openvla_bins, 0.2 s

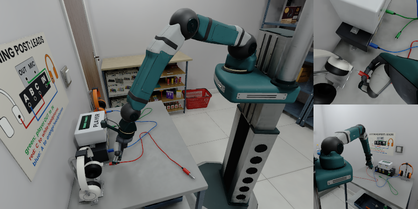R -171 247 651, -20 94 -27, -16 24 96, 1, tips 19 34 106, 19 55 108, 7 45 63. Base. Camera 594, -4 -86 -51

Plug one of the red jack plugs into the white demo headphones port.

128 128 128 128 128 128 0 128 128 128 128 128 128 128 128 128 128 128 128
